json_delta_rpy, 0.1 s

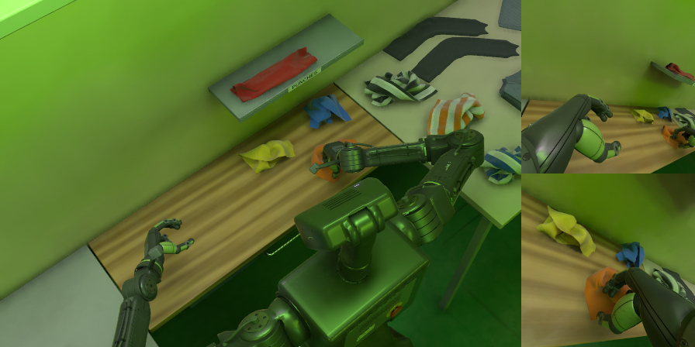R 429 -329 838, 2 -2 -100, 92 -39 2, 34, tips 15 22 124, 24 71 125, 6 72 125, -10 41 66, -21 39 60. L 448 181 1002, 0 -87 -50, -100 1 -1, 46, tips 15 -17 124, 23 -77 125, 7 -77 125, -10 -40 66, -22 -39 60. Base. Camera -325 439 2433, 46 -31 -83, -62 -79 -5

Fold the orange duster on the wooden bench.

{"right": {"position": {"x": 0.5, "y": 0.0, "z": -4.5}}, "left": {"grip": 0.47}}
